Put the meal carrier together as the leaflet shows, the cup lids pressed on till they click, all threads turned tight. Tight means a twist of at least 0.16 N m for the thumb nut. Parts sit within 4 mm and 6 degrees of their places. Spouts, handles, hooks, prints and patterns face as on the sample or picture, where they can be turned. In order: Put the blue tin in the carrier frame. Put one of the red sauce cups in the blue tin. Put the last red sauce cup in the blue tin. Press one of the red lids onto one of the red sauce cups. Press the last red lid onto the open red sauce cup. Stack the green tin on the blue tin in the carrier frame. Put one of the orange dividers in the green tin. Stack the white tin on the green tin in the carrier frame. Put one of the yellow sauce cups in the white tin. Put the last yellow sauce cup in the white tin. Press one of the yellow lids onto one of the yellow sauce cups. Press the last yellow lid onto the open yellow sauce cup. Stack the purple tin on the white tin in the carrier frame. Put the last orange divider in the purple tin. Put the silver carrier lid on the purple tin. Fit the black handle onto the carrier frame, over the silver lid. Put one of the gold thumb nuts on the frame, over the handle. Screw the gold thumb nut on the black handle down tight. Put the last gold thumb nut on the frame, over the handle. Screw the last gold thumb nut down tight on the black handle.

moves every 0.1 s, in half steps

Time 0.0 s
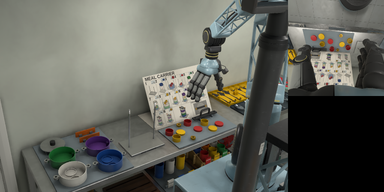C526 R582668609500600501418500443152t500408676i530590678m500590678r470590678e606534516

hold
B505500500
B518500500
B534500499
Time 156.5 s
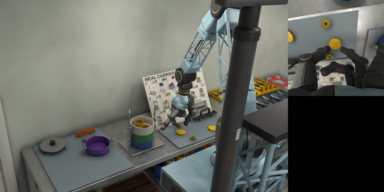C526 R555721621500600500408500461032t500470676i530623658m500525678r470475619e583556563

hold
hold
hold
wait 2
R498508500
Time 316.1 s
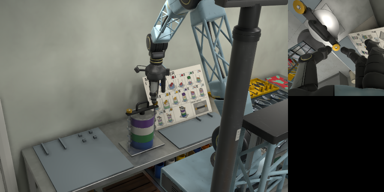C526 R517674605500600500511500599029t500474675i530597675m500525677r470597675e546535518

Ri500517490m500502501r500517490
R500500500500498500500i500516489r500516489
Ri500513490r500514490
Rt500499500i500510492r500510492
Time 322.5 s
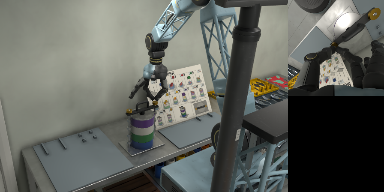C526 R517675606500600500401500514000t500487675i530610668m500507678r470610668e556534524

R500524500500518500500
R500514502500564500500
R500510502500590500500t500504499i500502499m500494498r500501499
R500510502500600500500t500507498i500498501m500488495r500498501
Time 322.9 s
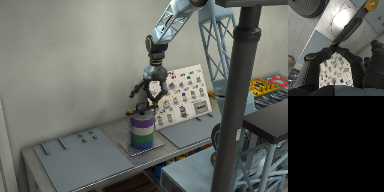C526 R517676606500600500410500544000t500487675i530610668m500507678r470610668e553535524

R500510502500600500500t500509497i500493505m500486494r500493504
R500510500500600500500i500492505m500486494r500492505
R500510502500600500500i500492505r500492505e466506490
R500510502500602500500t500509497i500494503m500486494r500492504
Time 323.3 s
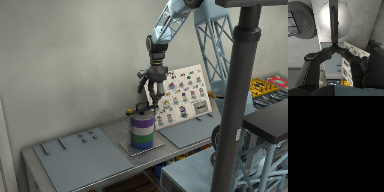C526 R517677606500600500458500591000t500488675i530603673m500506677r470602673e548536522

R500510500500600500500i500495503
R500510500502600500500i500496502r500496502
R500508500502602498500i500496501r500497501
R500508500502604498500i500498501
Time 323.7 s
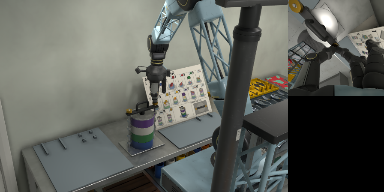C526 R518677606500600500526500597000t500488675i530597676m500506677r470596676e543536519

R500510500500604500500i500498501
R500508500502604500500
R500508500502606500500
R500508500502606498500
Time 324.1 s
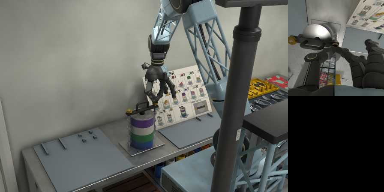C526 R518677606500600500583500556000t500489675i530595676m500506677r470595676e537538516

R500508498500604498500
R500508498500604498500e452518482
R500508498502604498500e450518480
R500508498502576498500e461516486
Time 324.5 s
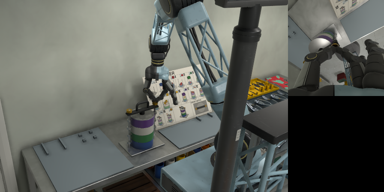C526 R518677605500600500599500489000t500489675i530595676m500506678r470595676e529540513

R500508500500538500500e479508495
hold
hold
hold
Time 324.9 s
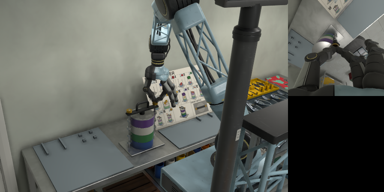C526 R518677605499600500596501473000t500489675i530595676m500506678r470595676e527541512

R500496500500506498500
R500486500
R500484500500472500500
R500490502500430500500
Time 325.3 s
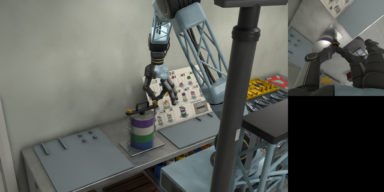C526 R518674605500600500599500484000t500488675i530595676m500506678r470595676e528540511

R501498504500404500500
R499500504500398500500
R498500502498398502500
R500500502498400502500
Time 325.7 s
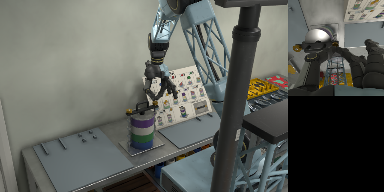C526 R518675606500600500586500551000t500488675i530595676m500506678r470595676e536538514

R499500504500400502500t500508497i500498501m500487494r500498501
R496500501500398502500t500501500i500497501m500497499r500496502
R496500501500398500500i500504498r500504498
R496500503500400500500t500501499i500510495r500510495
